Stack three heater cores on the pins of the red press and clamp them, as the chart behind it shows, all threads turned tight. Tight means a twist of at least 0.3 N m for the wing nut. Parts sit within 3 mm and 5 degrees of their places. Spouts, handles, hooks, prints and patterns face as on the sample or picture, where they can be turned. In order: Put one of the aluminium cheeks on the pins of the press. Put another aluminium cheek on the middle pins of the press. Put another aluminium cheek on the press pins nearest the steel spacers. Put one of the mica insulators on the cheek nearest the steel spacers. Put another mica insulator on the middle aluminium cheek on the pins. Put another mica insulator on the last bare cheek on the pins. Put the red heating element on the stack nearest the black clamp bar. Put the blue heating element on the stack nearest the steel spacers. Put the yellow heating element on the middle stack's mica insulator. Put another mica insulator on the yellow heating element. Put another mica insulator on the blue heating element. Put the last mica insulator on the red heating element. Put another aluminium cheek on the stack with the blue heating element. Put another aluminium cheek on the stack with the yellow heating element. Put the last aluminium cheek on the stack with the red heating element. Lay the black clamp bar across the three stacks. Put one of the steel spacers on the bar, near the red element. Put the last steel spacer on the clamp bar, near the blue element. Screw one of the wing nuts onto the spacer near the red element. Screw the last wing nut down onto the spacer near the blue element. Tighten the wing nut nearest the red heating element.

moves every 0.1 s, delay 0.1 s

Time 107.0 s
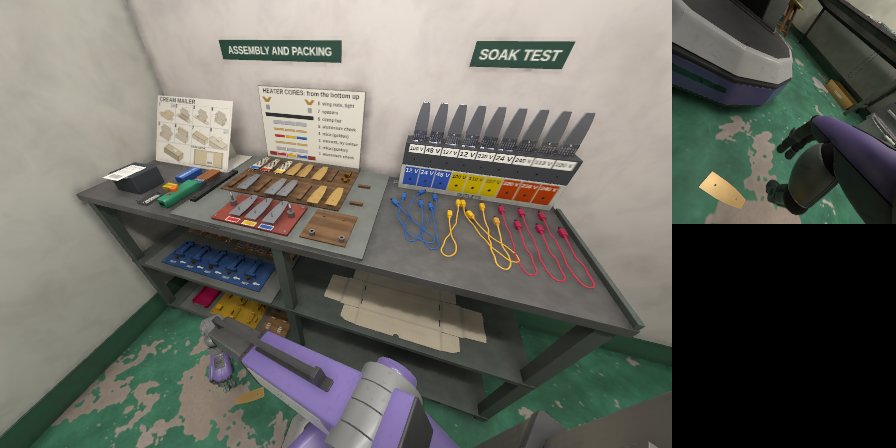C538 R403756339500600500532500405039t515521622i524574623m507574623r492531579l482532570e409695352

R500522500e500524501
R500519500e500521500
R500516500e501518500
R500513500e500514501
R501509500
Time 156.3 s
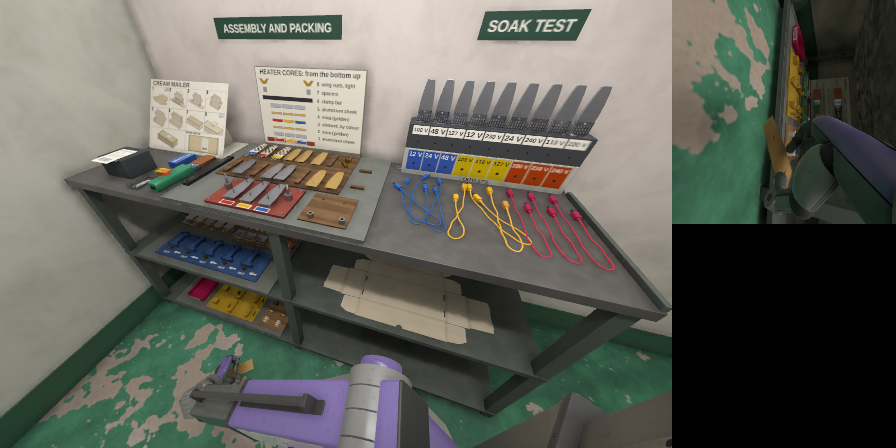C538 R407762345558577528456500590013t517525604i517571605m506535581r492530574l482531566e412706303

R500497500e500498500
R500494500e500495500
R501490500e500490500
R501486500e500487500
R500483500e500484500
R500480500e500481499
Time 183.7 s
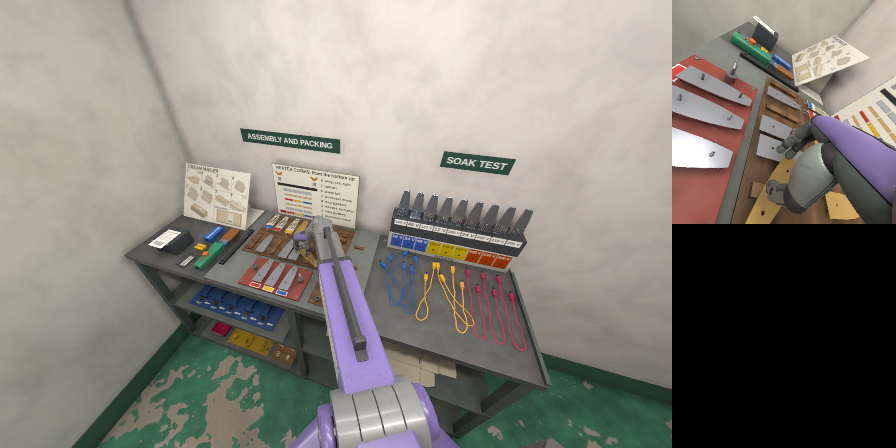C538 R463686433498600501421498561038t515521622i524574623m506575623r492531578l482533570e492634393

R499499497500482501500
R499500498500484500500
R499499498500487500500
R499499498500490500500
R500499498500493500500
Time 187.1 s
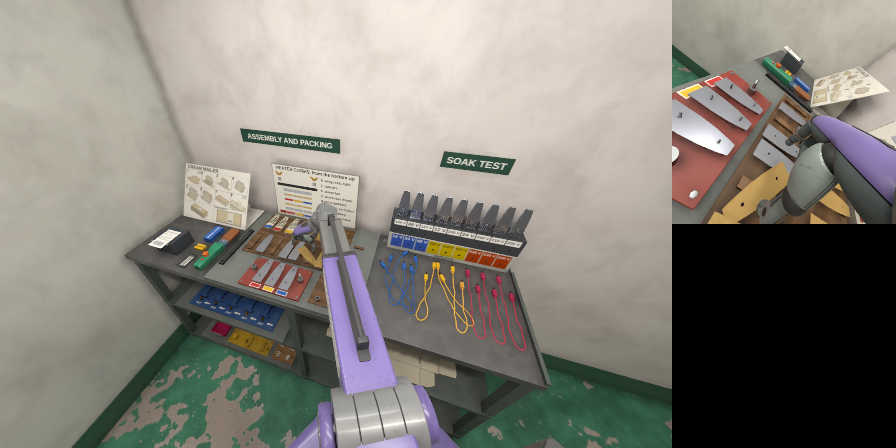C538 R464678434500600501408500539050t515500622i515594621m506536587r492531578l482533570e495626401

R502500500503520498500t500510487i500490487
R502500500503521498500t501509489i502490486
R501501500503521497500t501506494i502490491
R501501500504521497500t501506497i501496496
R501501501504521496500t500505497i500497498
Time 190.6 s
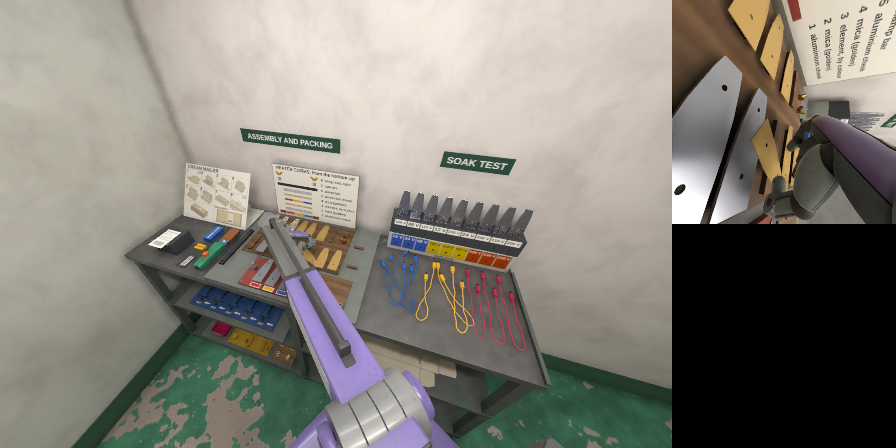C538 R469692435538577448580501560019t516521605i517575605m506536587r491532579l482532570e441646420

hold
R501501500
R501503500
R501505500
R501506500
R501506500
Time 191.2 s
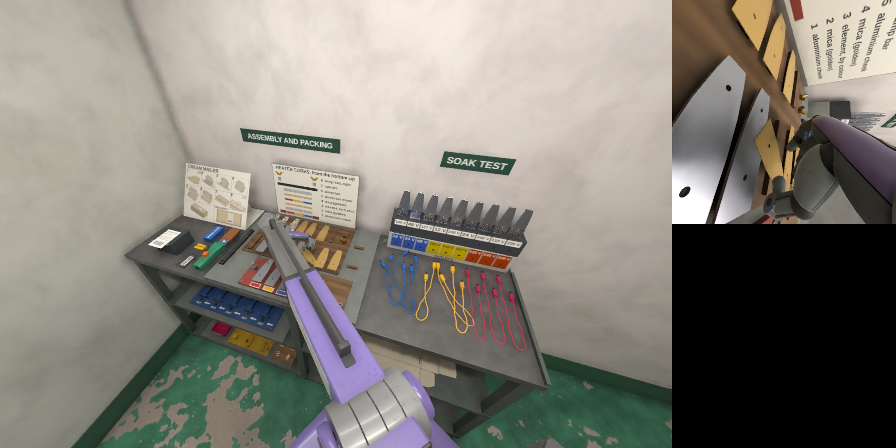C538 R469693435538577448580501560019t516521605i517575605m506536587r491532579l482532570e440648420

R501505500
R500503499
R500502499
R500501499
R501501500
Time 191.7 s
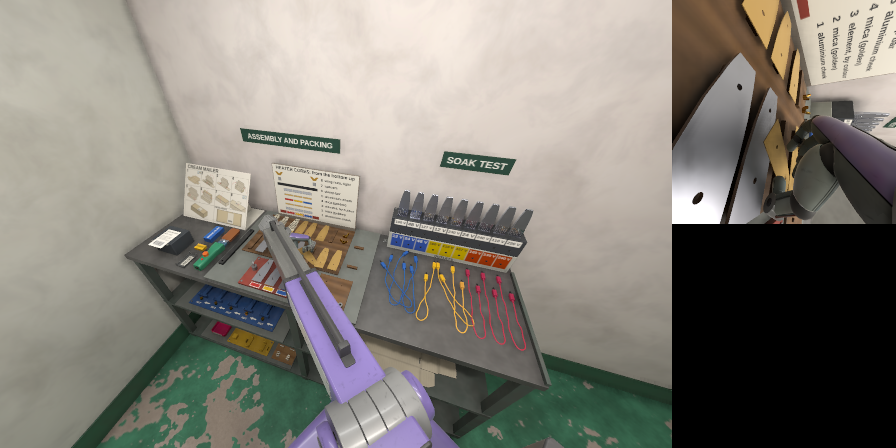C538 R469695435538577448580501560019t516521605i517575605m506536587r491532579l482532570e440650420

hold
hold
Rt500503499i500497501
Rt501504499i501496501
Rt501504499i501496500
Rt501504500i501495500
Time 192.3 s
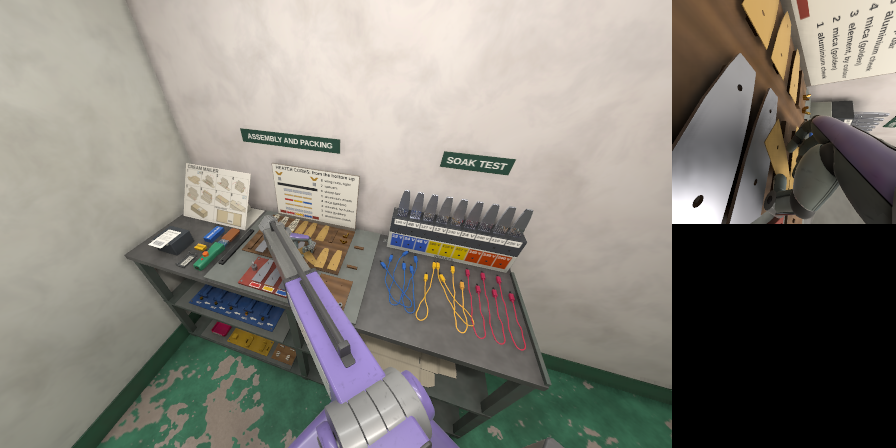C538 R469696435538577448580501560016t517524604i517573605m506536587r491532579l482532570e440650420

Rt500501500i500498499m500500498r500499498l501500499
Rm500499497r500499496l501500498
Ri500498499m500499497l501500497
Rm500499497r500499496
Rm500499497l501500498
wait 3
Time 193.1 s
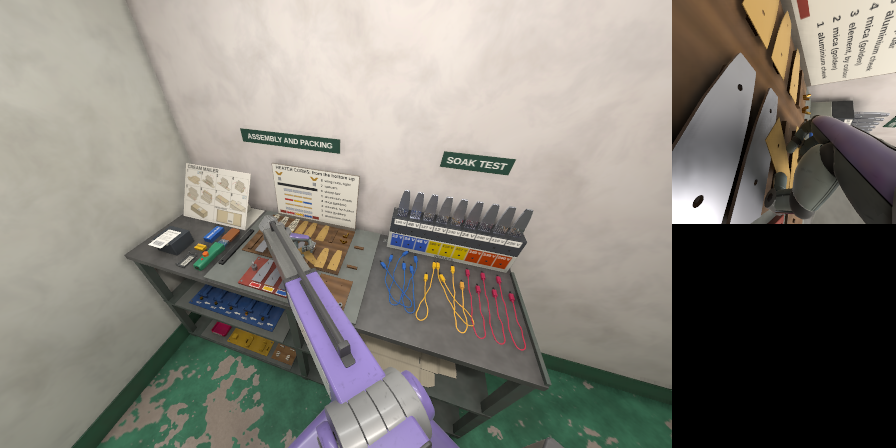C538 R469696435538577448580501560013t517525604i517572605m506534582r492530574l482532566e440650420

Rr500500499
R500499499
hold
R500499500
R499499502t500501499
R498499503
R497499504
R497498504
R497498504t500501500
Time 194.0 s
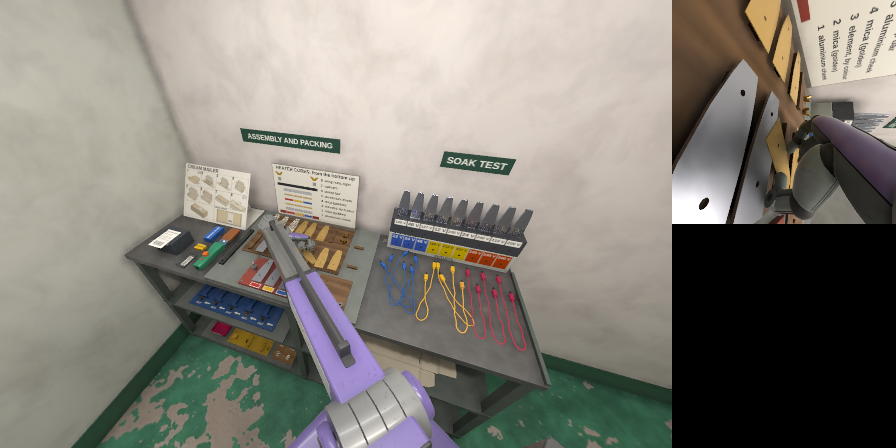C538 R468696436538577448580501560013t517525604i517571605m506534582r492530574l482532566e440650421

R497498504i500498500
R498497504
R498495503
R499493502
R500492500
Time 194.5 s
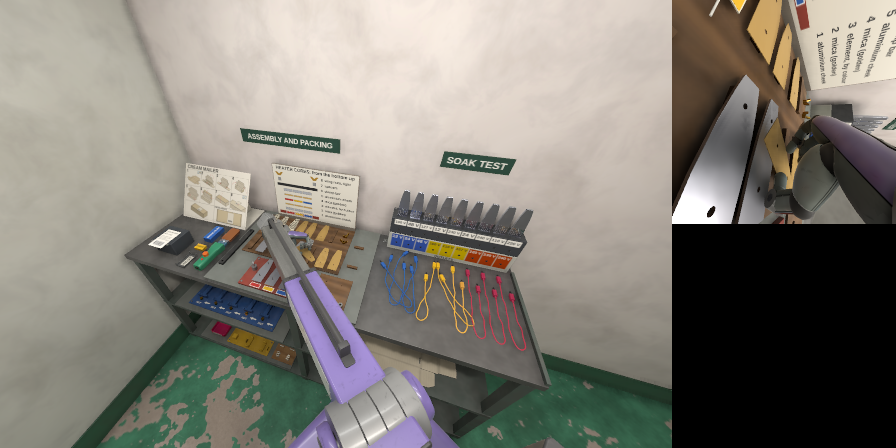C538 R466694439538577448580501560013t517525604i517571605m506534581r492530574l482532566e438648424

R500492500
R501492499
R501493499
R501494499
hold
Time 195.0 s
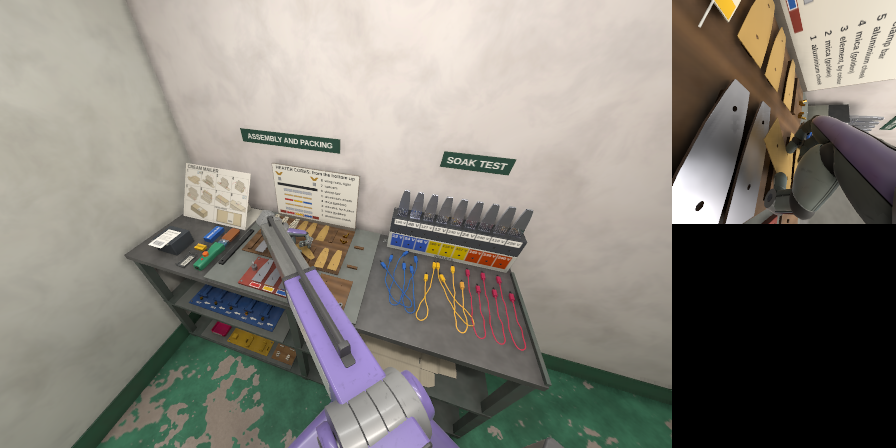C538 R466691439538577448580501560013t517525604i517571605m506534581r492530574l482532566e438646424

hold
hold
R501498500500499500500
R500497499500497500500
R501495499500495500500
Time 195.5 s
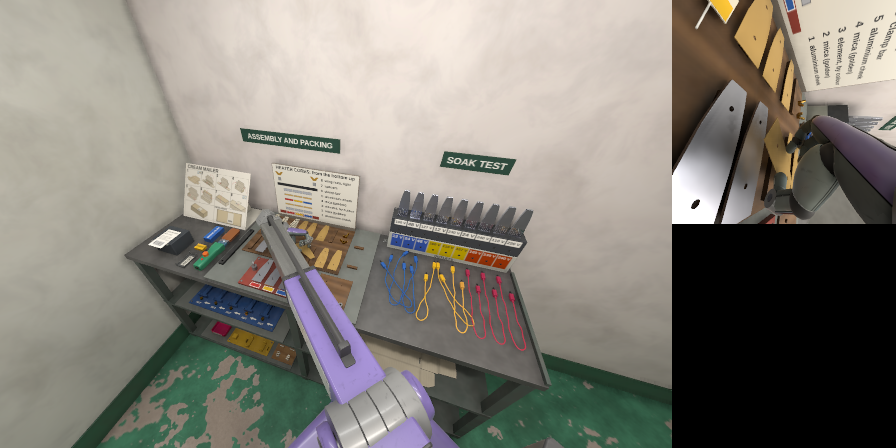C538 R466690439538576448579501561013t517525604i517571605m506534581r492530574l482532566e438645423

R501493499500492500500
R502492499500489500500
R502492498500486500500
R502492498500483500500
R502492498500481500500
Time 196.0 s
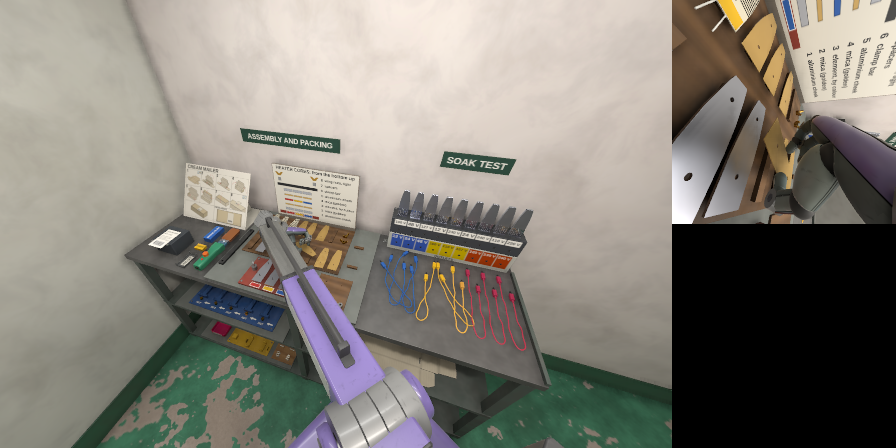C538 R467687439548576456566502575013t517525604i517571605m506534581r492530574l482532566e438643416

R502493498500480500500
R503493498500480500500
R503494498501480500500
R503495498501480500500
R503496498501480500500
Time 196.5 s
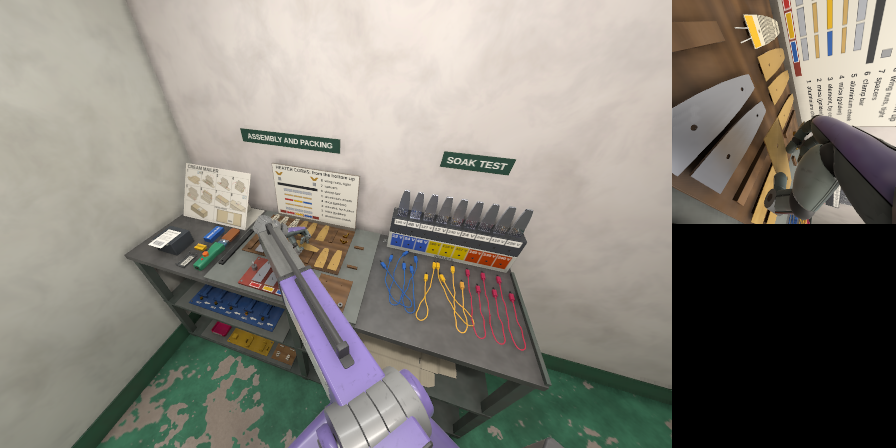C538 R468685439559576473541501591013t517525604i517571605m506534581r492530574l482532566e441640406

R503497498500480500500
R503497498500480500500
R503498498500480500500
R504498498500480500500
R504498499500480500500
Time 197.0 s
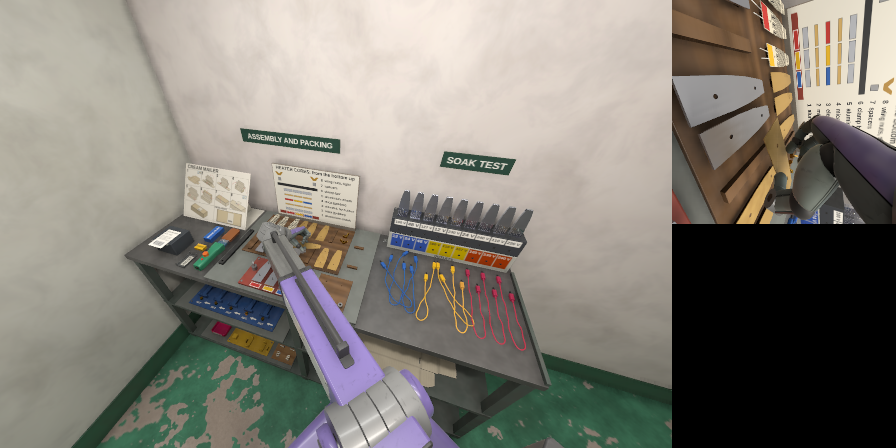C538 R469684439565576496505502600013t517525604i517571605m506534581r492530574l482532566e450639392

R503498499501480501500
R502498499501480501500
R503498498500481501500
R504498498500480500500
R504498499500480500500
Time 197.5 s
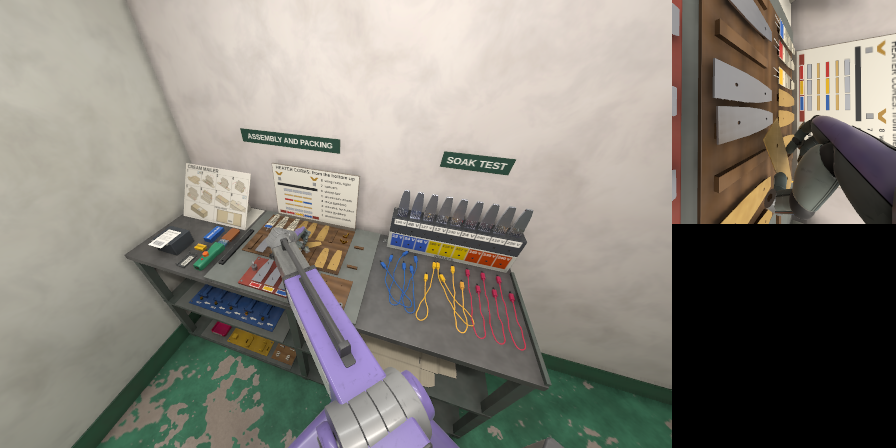C538 R470683440563576515475502597013t517525604i517571605m506534581r492530574l482532566e458639384

R503499499500480500500
R503499499500480501500
R503499498500480501500
R503499499500480501500
R503500499500480500500
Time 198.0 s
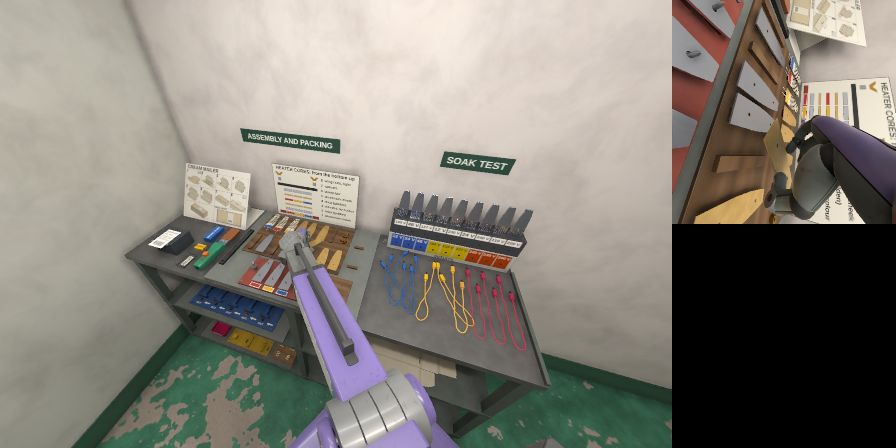C538 R471683440555576535444502583013t517525604i517571605m506534581r492530574l482532566e470638378

R503500499500480500500
R503500499500480500500
R503501499500480501500
R503502499500480501500
R503504500500480500500
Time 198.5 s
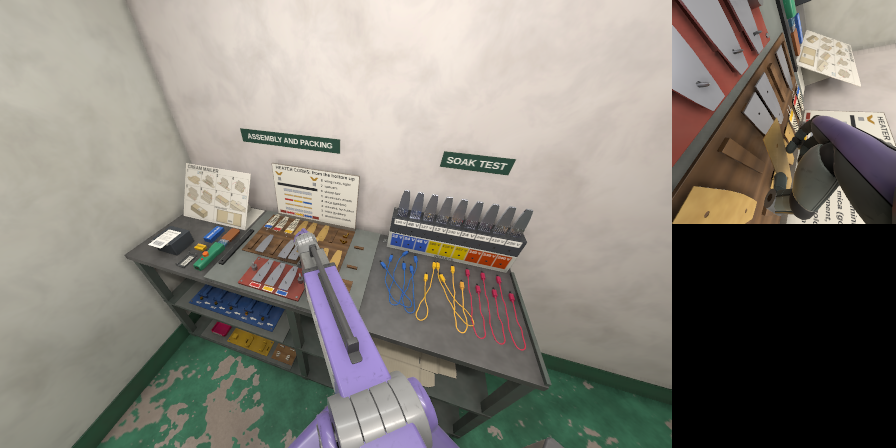C538 R471683440540576551420501560013t517525604i517571605m506534581r492530574l482532566e481638376

R502507500500480500500
R502511500500481500500
R502514500500484501500
R501514500500489501500
R501512500500493500500
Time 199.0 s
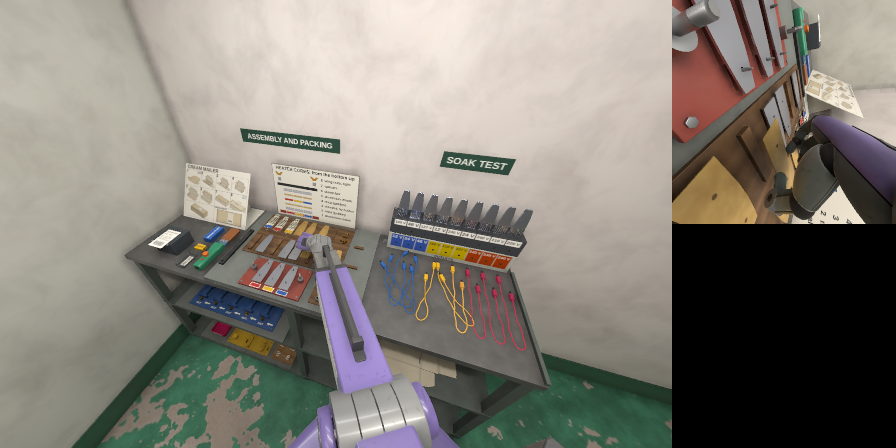C538 R472688441523576561406501534013t517525604i517571605m506534581r492530574l482532566e491642379

R500509499500496500500
R500505499
hold
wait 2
R500501500
R500502500
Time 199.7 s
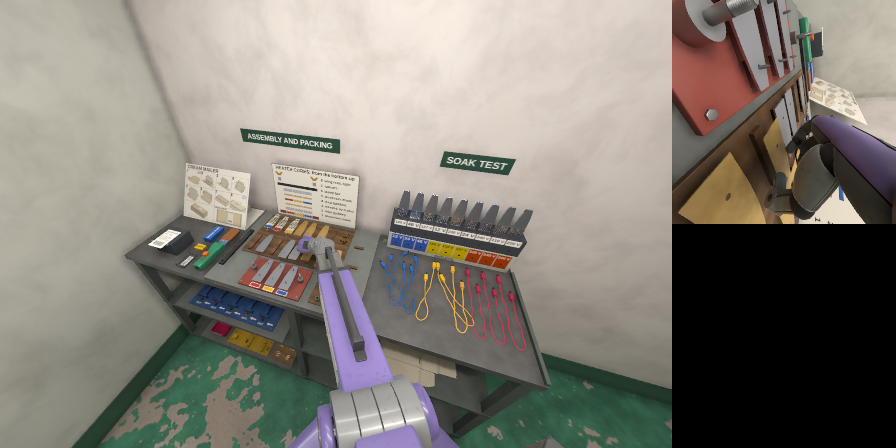C538 R472692441520576562405501530013t517525604i517571605m506534581r492530574l482532566e493645380

R501504499
R501505499
R501506499499500500500
R500505500
R500504500
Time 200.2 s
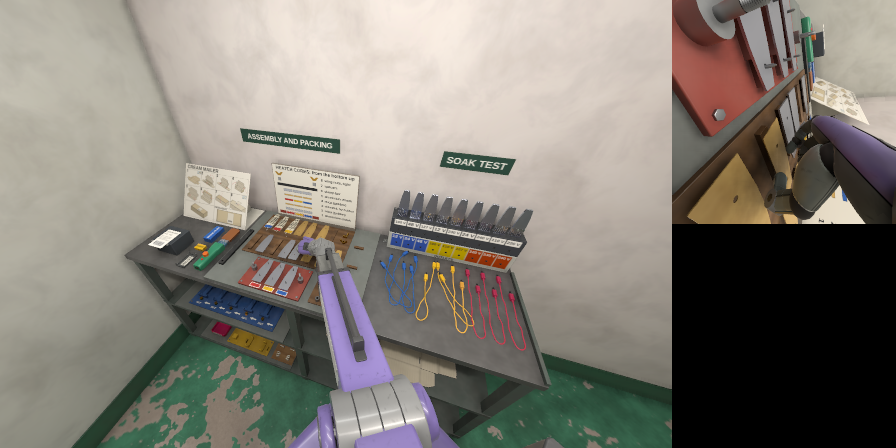C538 R472694440520576561405501530013t517525604i517571605m506534581r492530574l482532566e493647380

R500502500
R501501500
hold
hold
hold
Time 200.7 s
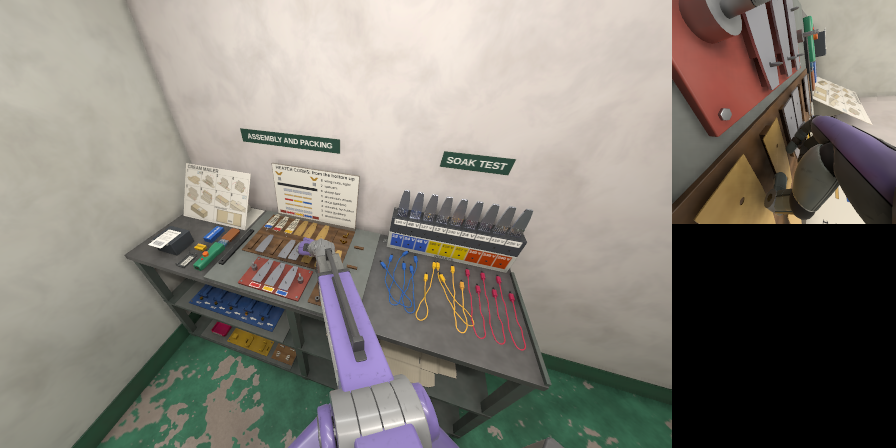C538 R472695441520577561405501530013t517525604i517571605m506534581r492530574l482532566e494648381

hold
Rt500499500i500499500r500500501
Ri500501500r500500501
Rt500499500r500500499
Rt500497501i500504500m500501502r500500501l500500501
Rm500501503r500501502l500500502
Rm500502504r500501503
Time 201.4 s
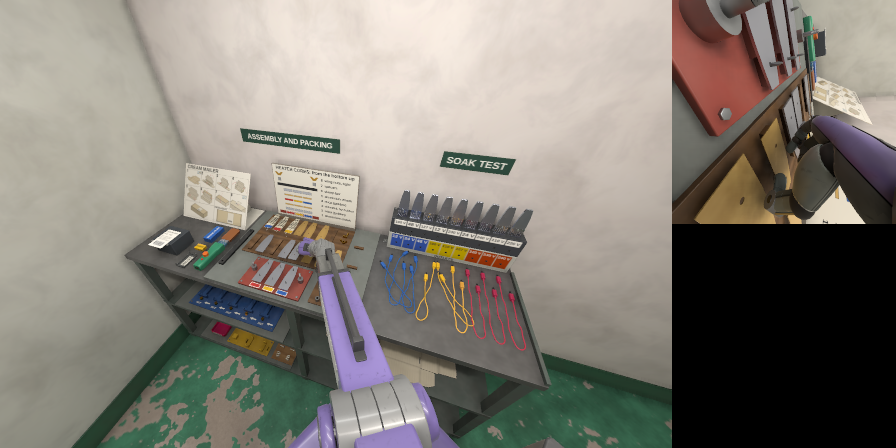C538 R472695441520577561405501530016t517523604i517573605m506534582r492530574l482532566e494648381

Rl500501502
Rm500501502l500501502
Rl500501503
Rm500500501l500500502
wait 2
R500498499
R500495499
R500490500499500501500r499500500
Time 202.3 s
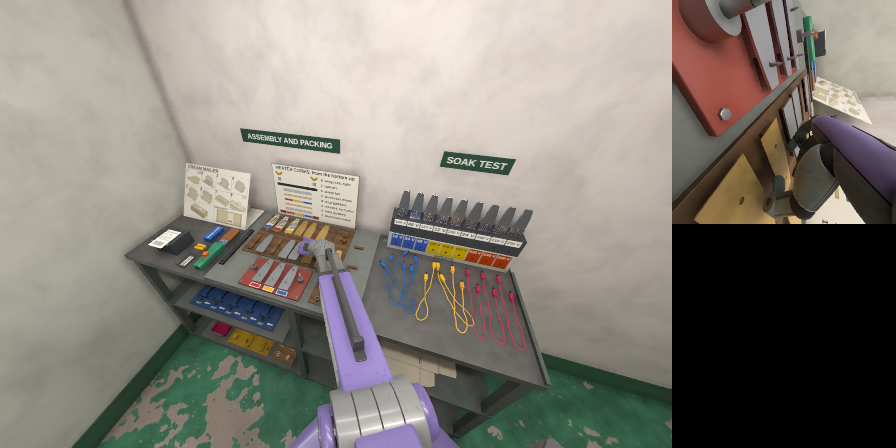C538 R472695441520577561405501530020t517521605i517575605m506536587r492532578l482532570e494648381

R500486500497500501500
R500481500492500503500
R501478500486501505500
R501476500482501506500
R501477500480501506500
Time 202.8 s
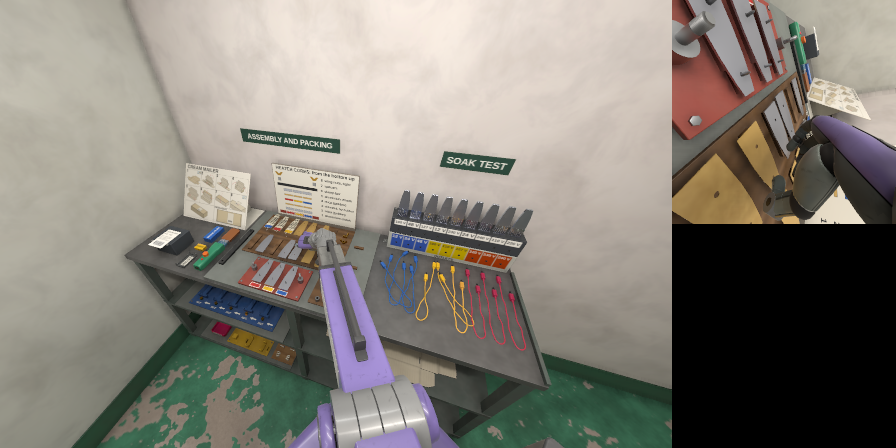C538 R472687440517585550405501530020t517521605i517575605m506536587r491532578l482532570e495640384

R500479501480501507500
R501480501480501507500
R501482501480501507500
R500482500480501506500
R501485500482501506500
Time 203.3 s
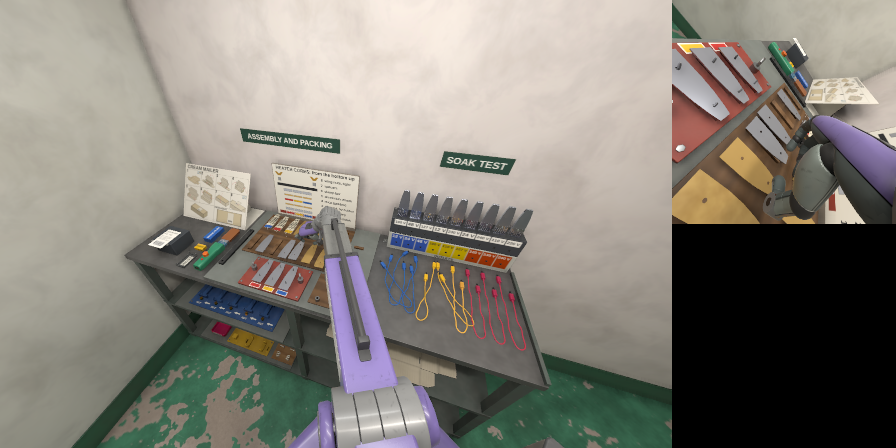C538 R471678439507598520405500532020t517521605i517575605m506536587r491532578l482532570e498628398

R501487500485501505500
R501491500489500504500
R500494500493500502500
hold
hold
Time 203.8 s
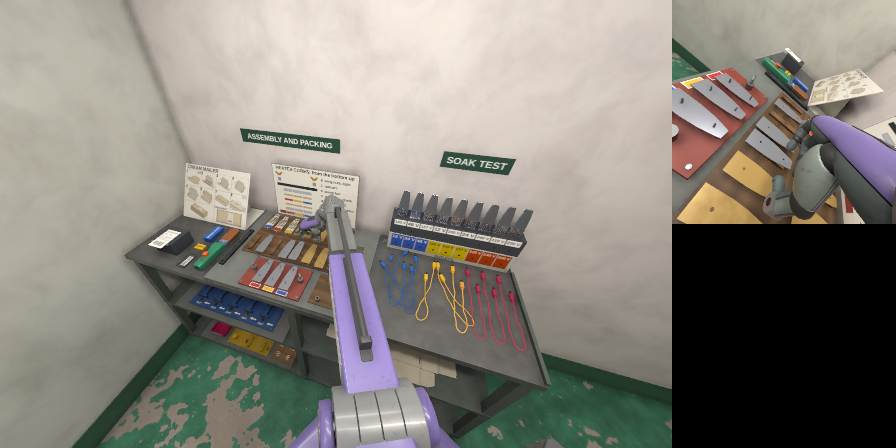C538 R471674439500600500405500533020t517521605i517575605m506536587r491532578l482532570e501623408

hold
Rt500499501i499501502m500501501
Rt501496506i500507509m499506511
Rt502486513i502518513m498522527
Rt500476515i505524511m499551534
Rt496475510m501559523
Rt498484504i505508501
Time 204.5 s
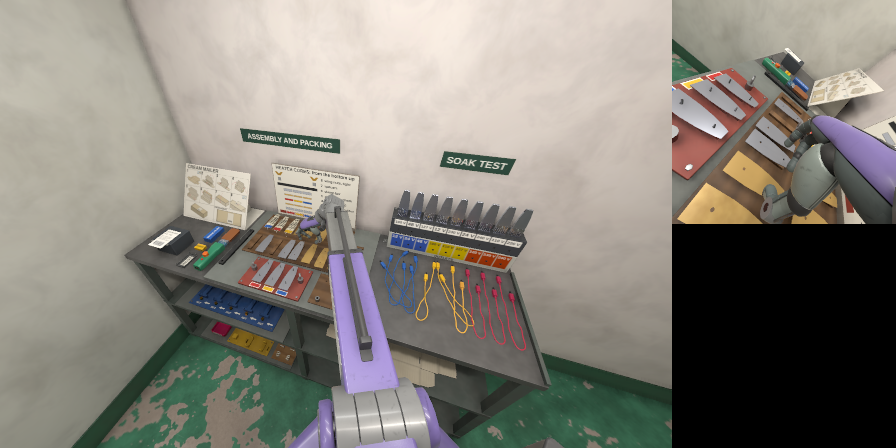C538 R471674439500600500405500533054t519507618i519593619m504560615r491532578l482532570e501623408

Rt500492500i503504499m502522500
Rt500497500
Rt499499500
R500503498t499504500i500496501m500496500
R498509496500500501500t499508500i500493502m500492500
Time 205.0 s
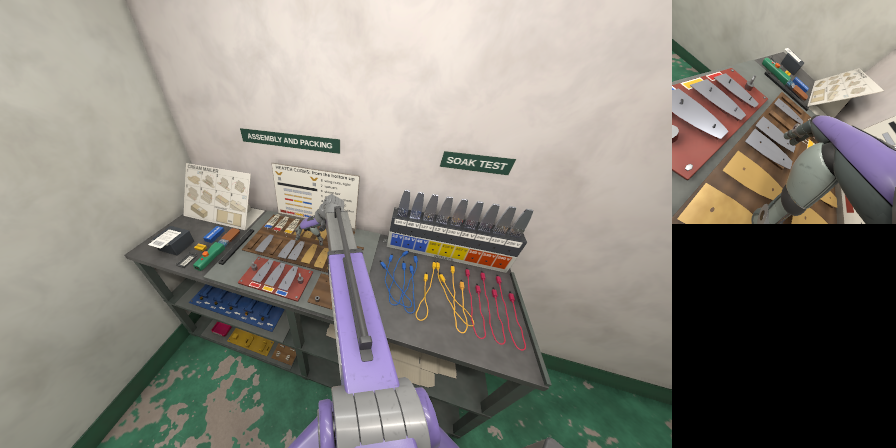C538 R471674439500600500405500533093t516490622i523603619m507605623r491532578l482532570e501623408

R497518493t499510500i500491503m500489500
R496526490501500502500t500511500m500489500
R497528490501499502500t500511500i500493502m500489500
R497523492t500511500i500492501m500489500
R498517496t500509500i500490501m500489500
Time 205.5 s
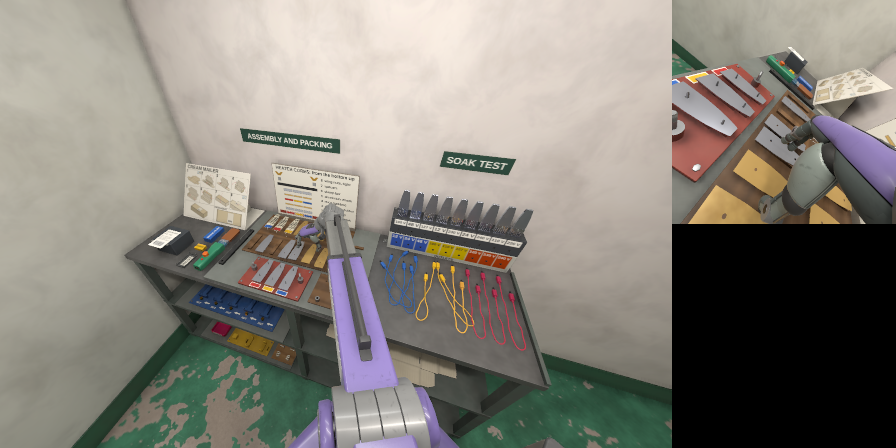C538 R470683436498600501405498532072t515504622i523593622m507590623r491532578l482532570e501631405

R499511498t500507500i500490501m500495500
R500507499t500505500i500495500m500495500
R501505499t500505500
R501504499t500499500
Rt500500499i500498500
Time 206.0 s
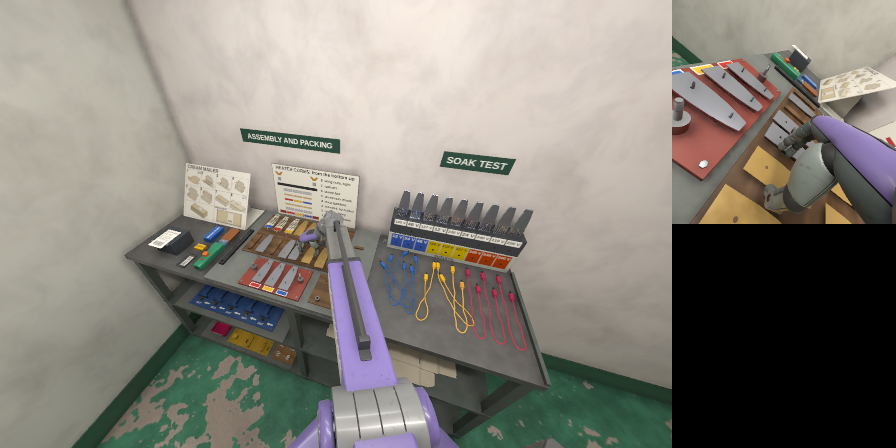C538 R469689435498600501405498532049t515516622i523581623m507578623r491532578l482532570e500637404

Rt500497500i500501500
Rt500504499i500498500m500497499r500499499l501500500
Rt499500500i501500500m500500499r501500500l500500501
R500500500t499500500i500501500
R500505499t500505500i500498500m500498500r500500499l501500500
R500510499t501510499i499496500m500495500r500499496l502499496
R500512499t501507499i500497500m500497500
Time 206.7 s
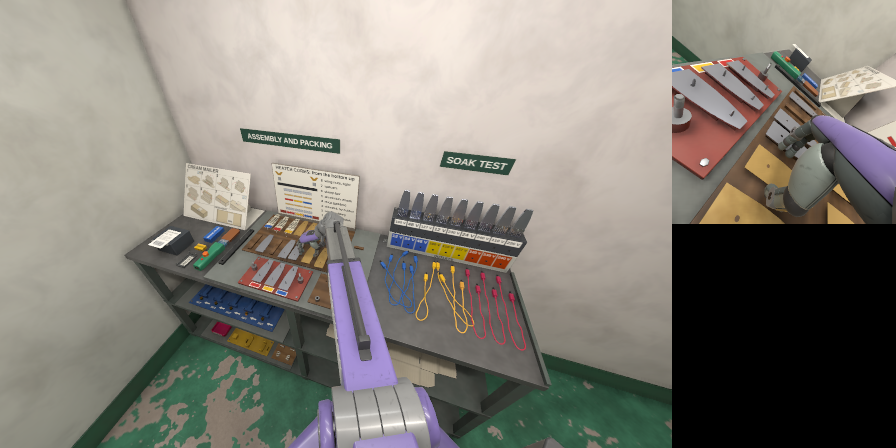C538 R469690435498600501405498532047t515517622i524580623m507577622r492531578l482532571e500638404

R500510499t500497500i501500500m500503500r500500501l500501501
R500505500i501500500l500501502
Rt500494501m500503501l500501502
Rm500501500l500501502
Rt499501501i499497500m500497500
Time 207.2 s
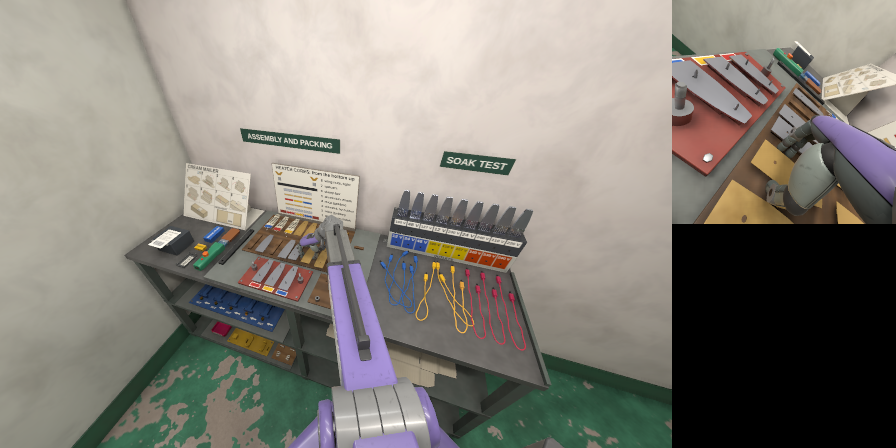C538 R469694435498600501405498532043t516520621i524578623m507578623r492531578l482532569e500641404

Rt500502500m500498500r500500498l501500500
Rm500499500r500499497l501499498
Rt500503500i500498500m500499500r500499496
Rl500500498
Rr500500497
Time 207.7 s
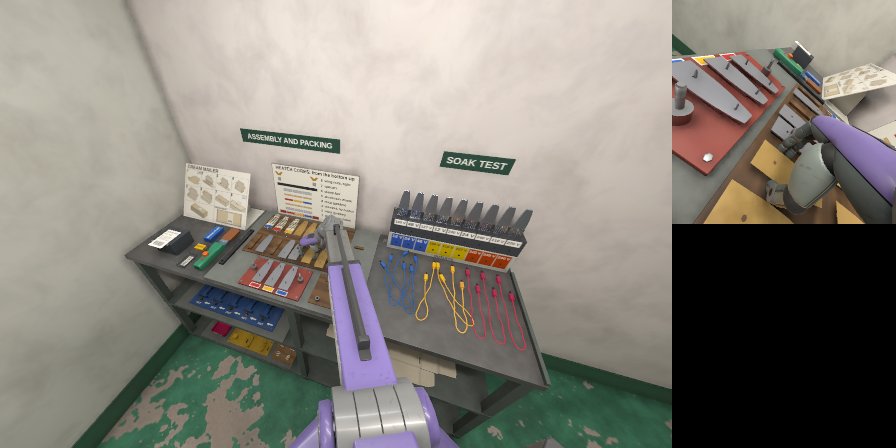C538 R469694435498600501405498532040t516520622i523575623m507576623r492531576l483531568e500641404

Rt500503500i500498500m500499500
hold
Rm500498500l501500500
Rm500499500
hold
R500500499r499500500l500500501
R500499499t500502500l500500502
Rr500500501
R500496500
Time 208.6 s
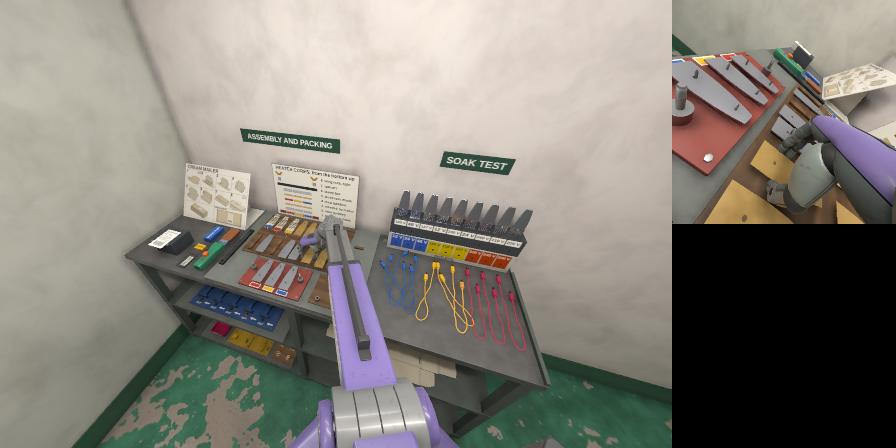C538 R469694435498600501405498532039t515520622i524574623m507575623r491531574l482532567e500641404

R500494500
R500491500
R500491499
Rl500501501
Rr500500501
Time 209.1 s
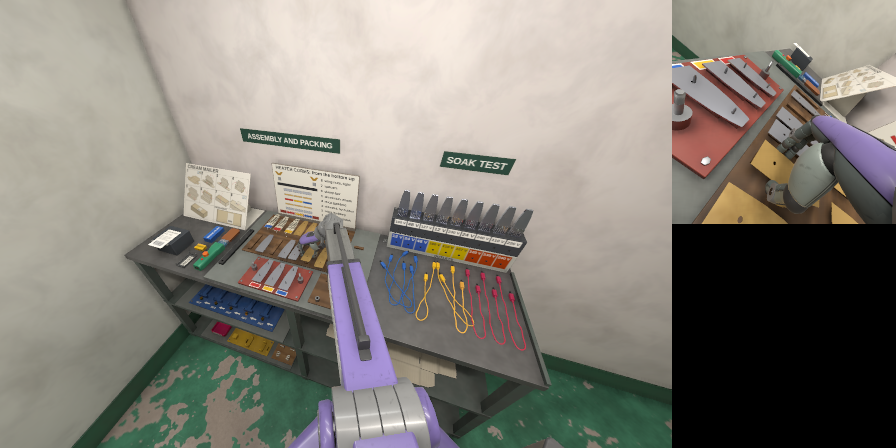C538 R469692435498600501405498532040t515520622i524574623m507575623r492531576l482531568e500639404

R501499500
hold
Rl501500501
R500497499
R500494499
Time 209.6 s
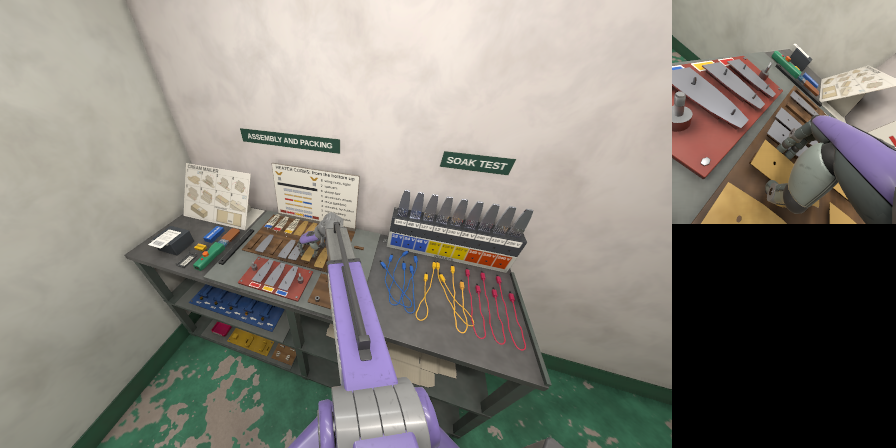C538 R469691435498600501405498532040t515520622i524574623m507575623r492531577l482532569e500638404

R500488499
R500484498
R497479494
R493476487501500500500
R488478476
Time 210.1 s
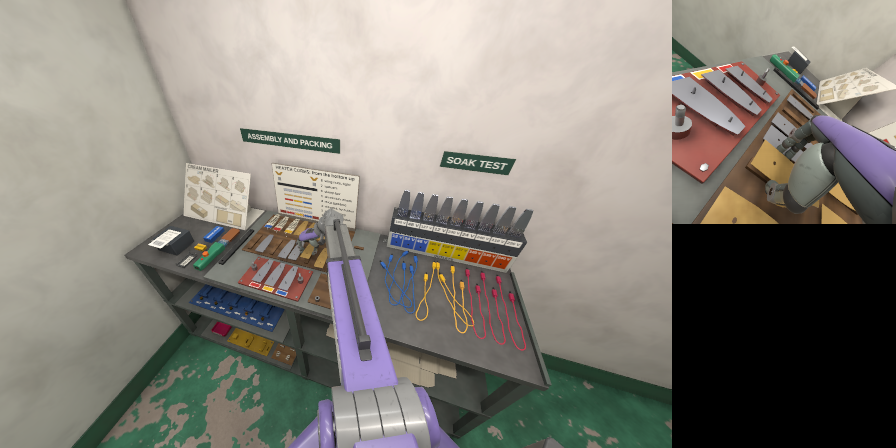C538 R469685434498600501405498532040t515520622i524574623m507575623r492531577l482532569e500633403

R483484464502501500500
R478491455
R475496450502501499500
R475500449502500499500
R476503450502500499500
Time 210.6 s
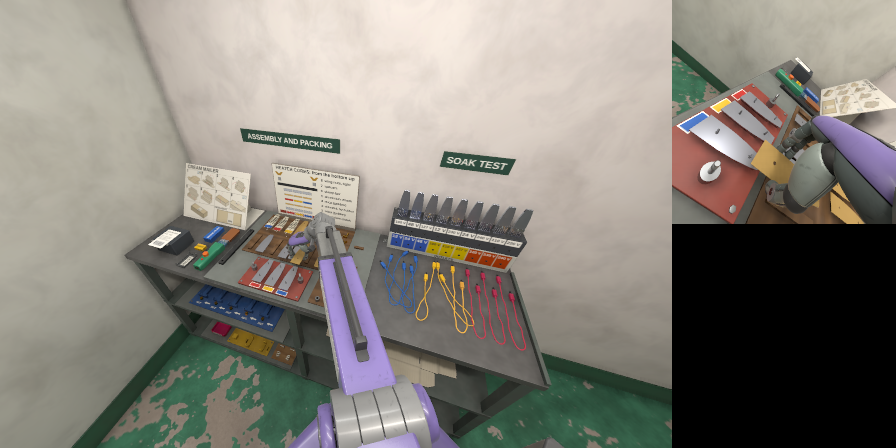C538 R458679415499600504406498533040t515520622i524574623m507575623r492531577l482532569e490628380

R479507458
R484512468501500500500
R490515480
R496513490
R499510497
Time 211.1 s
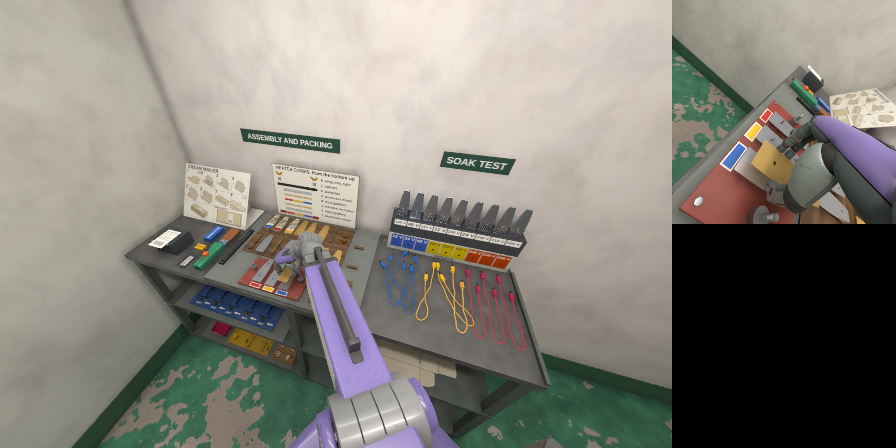C538 R450683399500600506406498533040t515520622i524574623m507575623r492531577l482532569e485631367

R500507500
R500506500
R500505500
R501504500
R501502500
